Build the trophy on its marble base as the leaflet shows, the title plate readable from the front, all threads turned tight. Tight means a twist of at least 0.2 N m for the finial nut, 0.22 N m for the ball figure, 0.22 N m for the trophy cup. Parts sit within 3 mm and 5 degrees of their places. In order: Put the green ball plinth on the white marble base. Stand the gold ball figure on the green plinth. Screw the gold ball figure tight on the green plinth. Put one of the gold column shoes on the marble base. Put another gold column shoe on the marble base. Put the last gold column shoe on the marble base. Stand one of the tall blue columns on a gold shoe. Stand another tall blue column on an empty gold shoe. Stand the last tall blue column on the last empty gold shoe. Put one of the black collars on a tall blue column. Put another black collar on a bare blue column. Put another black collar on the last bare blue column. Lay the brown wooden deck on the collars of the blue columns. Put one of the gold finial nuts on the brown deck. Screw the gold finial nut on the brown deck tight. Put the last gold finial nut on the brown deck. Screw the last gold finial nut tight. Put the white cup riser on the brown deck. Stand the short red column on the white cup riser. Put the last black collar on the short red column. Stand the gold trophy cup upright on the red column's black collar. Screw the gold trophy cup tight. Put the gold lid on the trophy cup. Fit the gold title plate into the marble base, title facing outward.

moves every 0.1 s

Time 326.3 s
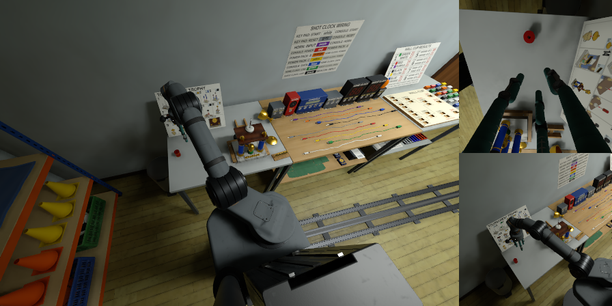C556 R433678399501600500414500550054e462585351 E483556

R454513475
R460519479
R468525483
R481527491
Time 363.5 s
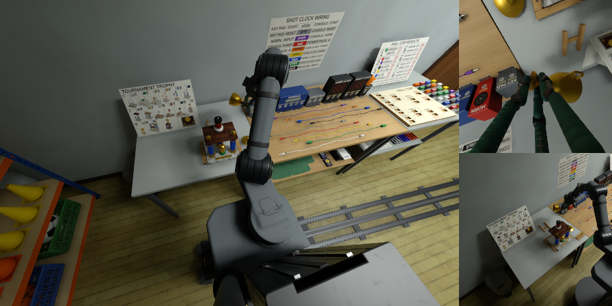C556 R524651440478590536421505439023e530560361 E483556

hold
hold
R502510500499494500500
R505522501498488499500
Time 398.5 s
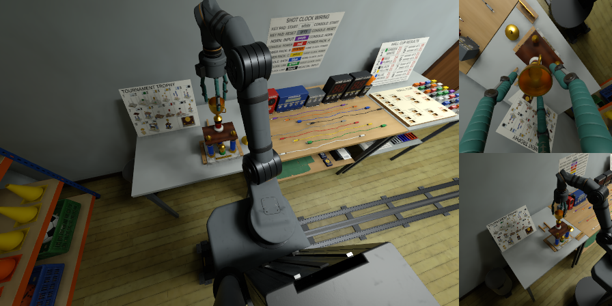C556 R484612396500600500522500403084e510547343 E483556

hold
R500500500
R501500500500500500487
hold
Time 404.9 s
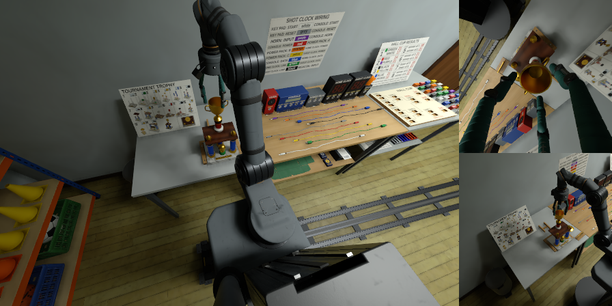C556 R484609395500600501402500478084e507546341 E483556

R500500500500448500500
R500503500500458499500
R500508500500475500500
R500508500499489500500
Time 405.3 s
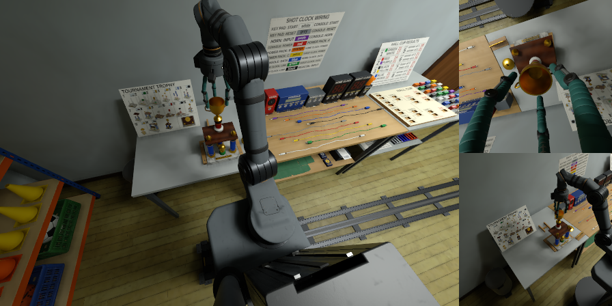C556 R484612395500600500427500432084e509546342 E483556

R500504500
R500501500500500500500
R500500500500500500487
hold
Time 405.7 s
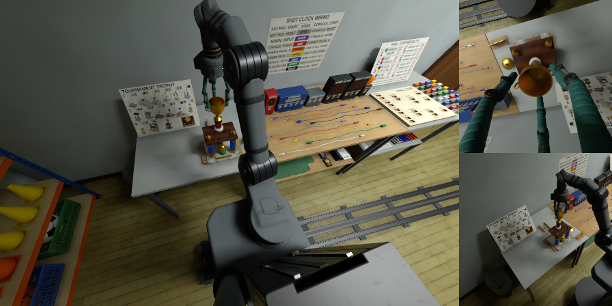C556 R484612396500600500428500431081e508546342 E483556

hold
hold
hold
hold
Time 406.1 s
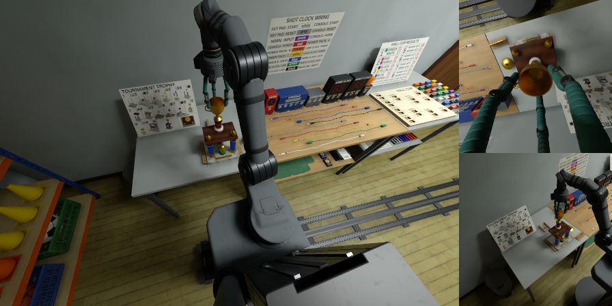C556 R484612396500600500428500431074e508547342 E483556

R500500500500504500500
R500500500500521500500
R500500500500539500500
R501500500500547500500
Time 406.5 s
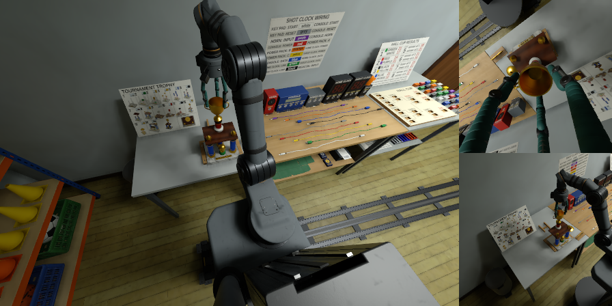C556 R484612396500600500406500465074e508546342 E483556

R501500500500548500500
R501500500500548500500
R501500500500548500500
R501500500500549500500
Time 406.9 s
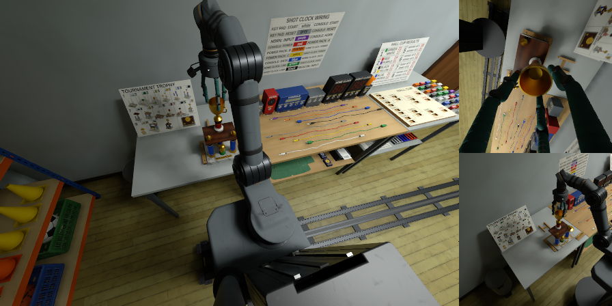C556 R484612396500600500407500536074e506546341 E483556

R501500500500549500500
R501500500500548501500
R501500499500548501500
R501500499500548500500
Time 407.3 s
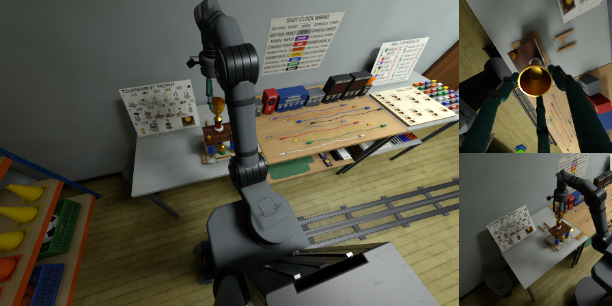C556 R484612396500600500455500590074e503546340 E483556

R501500499500549500500
R501499499500549500500
R500499499500548500500
R500499499500548500500
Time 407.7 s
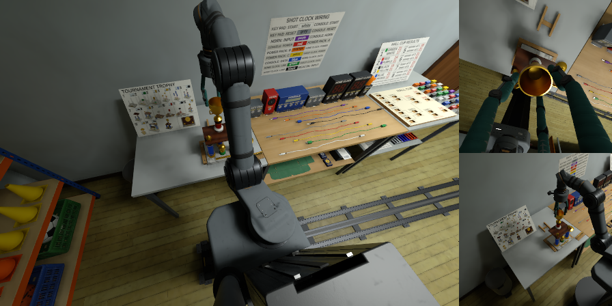C556 R484612396500600500527500596074e501547339 E483556

R500499499500547501500
R500499499500538501500
R500499499500527501500
R500499500500514500500
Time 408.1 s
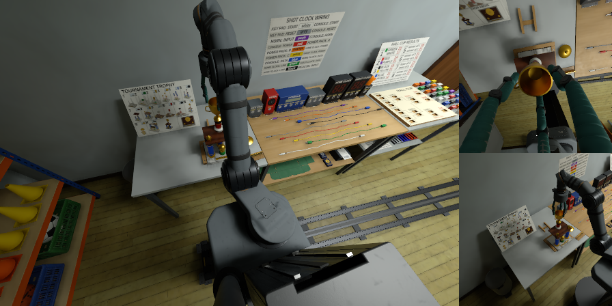C556 R484612395500600500570499572074e499547339 E483556

R500499499500505500500
hold
hold
R500499499500501500516
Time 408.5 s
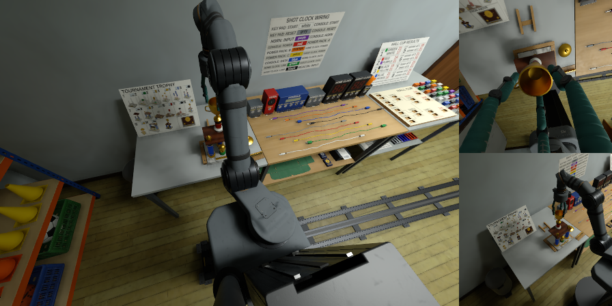C556 R484612395500600500571499571075e499547339 E483556

hold
hold
hold
R500501501
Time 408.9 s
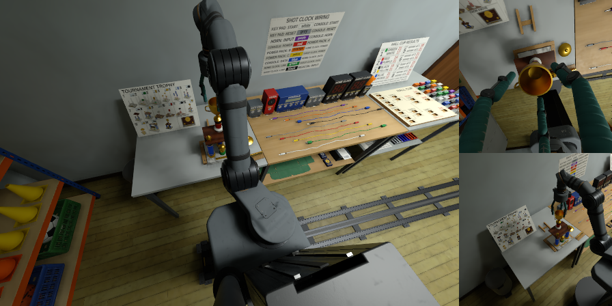C556 R484612395500600500571499570091e499547339 E483556

hold
R501493500
R503480500
R512475503500500501460
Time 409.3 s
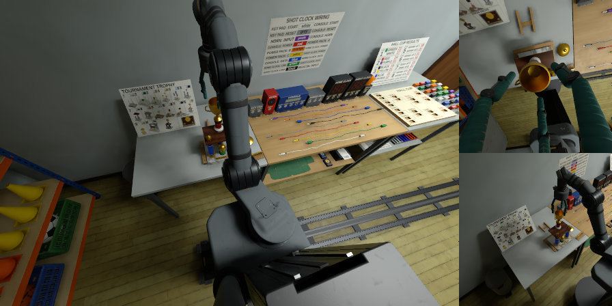C556 R485606396500600501571499570091e499547340 E483556

R525481507499500501460
R538493511499500500460
R546506513499500500460
R549514513500500500460
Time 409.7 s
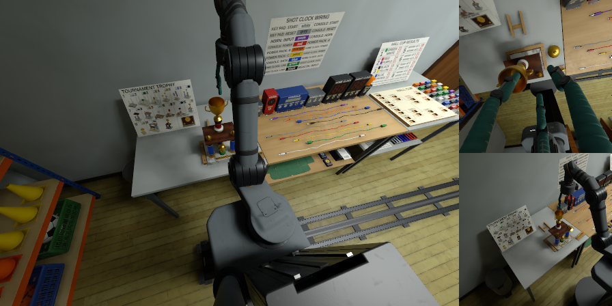C556 R502605400500600500571500570067e508548344 E483556

R550516513500500500468
R549519513
R547523513
R539531511
